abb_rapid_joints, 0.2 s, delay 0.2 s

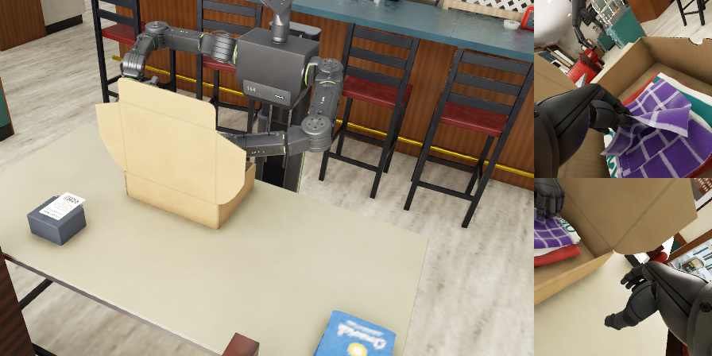R joints 115 96 -117 120 79 -52 13, 439 -388 188, 0 1 -100, 97 25 0, 59, tips 13 4 105, 17 75 105, 3 75 106, -10 75 103, -23 76 91. L joints 76 18 -96 84 103 -39 -37, 485 -95 86, 0 -14 -99, 0 99 -14, 0, tips 13 -36 105, 20 -43 106, 4 -43 106, -10 -38 103, -23 -39 92. Torso joints 729. Base. Camera 1622 604 1031, -76 -29 -58, -41 91 9
T_ROB_R: MoveAbsJ [114.5,96.3,-117.3,120.1,79.1,-52.3,12.6], vmax, fine, tool0;
T_ROB_R: g_MoveTo 58.7;
T_ROB_R: Set_thumb [12.5,3.6,104.7];
T_ROB_R: Set_index [17.4,75.0,105.4];
T_ROB_R: Set_middle [3.3,74.9,105.6];
T_ROB_R: Set_ring [-10.3,75.2,102.5];
T_ROB_R: Set_little [-23.4,76.3,91.3];
T_ROB_L: MoveAbsJ [76.0,18.2,-96.1,83.8,103.2,-38.5,-36.9], vmax, fine, tool0;
T_ROB_L: g_MoveTo 0.0;
T_ROB_L: Set_thumb [13.0,-36.4,105.4];
T_ROB_L: Set_index [20.1,-42.6,105.7];
T_ROB_L: Set_middle [3.7,-42.7,106.3];
T_ROB_L: Set_ring [-10.4,-37.7,102.5];
T_ROB_L: Set_little [-23.5,-39.5,91.8];
Set_torso [729.4];
Set_base [0.0,0.0,0.0];

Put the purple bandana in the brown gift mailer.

T_ROB_R: MoveAbsJ [114.5,96.3,-117.3,120.0,79.2,-52.2,12.6], vmax, fine, tool0;
T_ROB_R: g_MoveTo 58.4;
T_ROB_R: Set_thumb [12.7,3.3,104.6];
T_ROB_R: Set_index [17.3,75.2,105.1];
T_ROB_R: Set_middle [3.4,75.3,105.6];
T_ROB_R: Set_ring [-10.3,75.3,102.5];
T_ROB_R: Set_little [-23.3,76.4,91.3];
T_ROB_L: MoveAbsJ [79.1,13.7,-98.4,81.6,101.6,-42.5,-33.4], vmax, fine, tool0;
T_ROB_L: Set_thumb [15.3,-61.5,94.4];
T_ROB_L: Set_index [15.5,-27.1,98.5];
T_ROB_L: Set_middle [4.0,-34.8,101.9];
T_ROB_L: Set_ring [-10.4,-38.3,102.3];
T_ROB_L: Set_little [-23.5,-39.9,91.8];
Set_base [0.1,0.1,0.0];
